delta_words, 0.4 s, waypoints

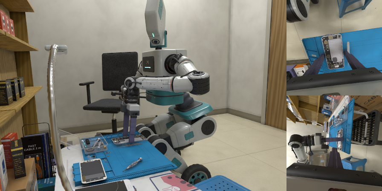R -81 265 1137, 14 35 -93, -5 94 35, 0. L -83 352 980, -11 99 -4, 36 0 -93, 87. Camera 373, -1 16 99, 100 3 0

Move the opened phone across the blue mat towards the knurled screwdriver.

R right 0 tipaway 0 L down 5 tipaway 0 close 40
